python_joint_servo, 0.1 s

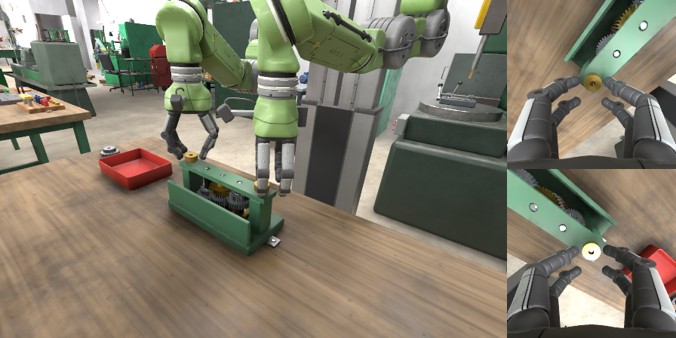R joints -11 1 36 82 105 165 168, 493 -115 963, 0 0 -100, 61 -79 0, 34, tips 18 -25 146, 18 25 147, -18 25 146, -18 -25 147. L joints -12 -16 86 31 136 126 -173, 501 105 963, -1 0 -100, -78 -63 0, 34, tips 18 25 147, 18 -25 147, -18 -25 146, -18 25 146. Torso joints 795. Base. Camera 832 311 1176, -72 -54 -44, -61 79 3
right.servo_j([-0.198, 0.019, 0.625, 1.427, 1.828, 2.883, 2.940])
right.gripper.move(0.034)
right.move_thumb(0.018, -0.025, 0.146)
right.move_index(0.018, 0.025, 0.147)
right.move_middle(-0.018, 0.025, 0.146)
right.move_ring(-0.018, -0.025, 0.147)
left.servo_j([-0.218, -0.284, 1.493, 0.548, 2.368, 2.196, -3.017])
left.gripper.move(0.034)
left.move_thumb(0.018, 0.025, 0.147)
left.move_index(0.018, -0.025, 0.147)
left.move_middle(-0.018, -0.025, 0.146)
left.move_ring(-0.018, 0.025, 0.146)
torso.move(0.795)
base.move(0.000, 0.000, 0.000)

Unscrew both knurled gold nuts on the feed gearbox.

right.servo_j([-0.197, 0.015, 0.633, 1.423, 1.828, 2.882, 2.931])
right.gripper.move(0.032)
right.move_thumb(0.018, -0.024, 0.146)
right.move_index(0.018, 0.023, 0.147)
right.move_middle(-0.018, 0.024, 0.146)
right.move_ring(-0.018, -0.023, 0.147)
left.servo_j([-0.217, -0.294, 1.495, 0.561, 2.374, 2.191, -3.005])
left.gripper.move(0.031)
left.move_thumb(0.018, 0.024, 0.147)
left.move_index(0.018, -0.022, 0.146)
left.move_middle(-0.018, -0.024, 0.146)
left.move_ring(-0.018, 0.024, 0.146)
